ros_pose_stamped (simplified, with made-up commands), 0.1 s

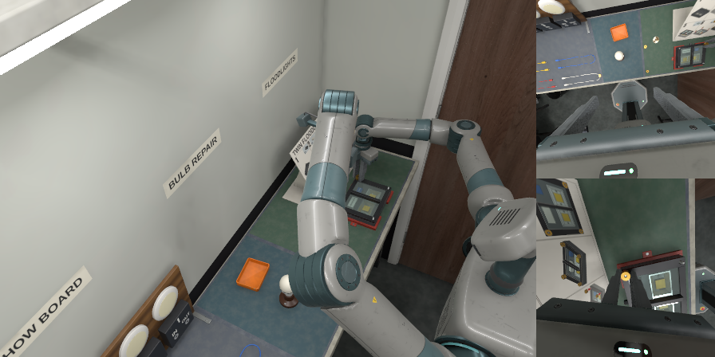R 569 -585 52, 0 0 -100, -93 37 0, 21. L 460 -7 547, 0 0 -100, 0 -100 0, 128. Base. Camera 208 673 1329, 38 -60 -71, -87 -49 -6
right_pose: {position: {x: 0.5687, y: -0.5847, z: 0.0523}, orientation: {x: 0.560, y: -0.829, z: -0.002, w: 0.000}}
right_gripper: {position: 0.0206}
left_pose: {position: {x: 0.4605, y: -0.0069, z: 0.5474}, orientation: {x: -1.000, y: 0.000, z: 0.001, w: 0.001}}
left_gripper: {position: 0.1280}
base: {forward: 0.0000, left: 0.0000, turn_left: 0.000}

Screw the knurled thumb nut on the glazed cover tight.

right_pose: {position: {x: 0.5687, y: -0.5853, z: 0.0517}, orientation: {x: 0.556, y: -0.831, z: 0.001, w: -0.002}}
right_gripper: {position: 0.0316}
left_pose: {position: {x: 0.4605, y: -0.0070, z: 0.5474}, orientation: {x: -1.000, y: 0.000, z: 0.000, w: 0.001}}
